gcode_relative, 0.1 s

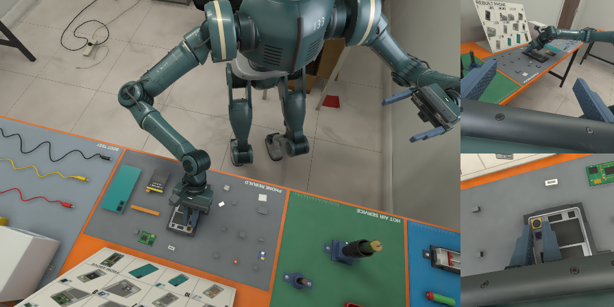R 539 -399 32, 58 -28 -76, -43 -90 0, 14. L 424 201 260, 13 -98 -12, -99 -13 -3, 110. Base. Camera 701 -282 797, -44 5 -90, 17 98 -2

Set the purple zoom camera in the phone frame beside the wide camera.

T1 G91 G1 X0.0 Y0.0 Z0.0 A0.0 B0.0 C0.0 S26.1
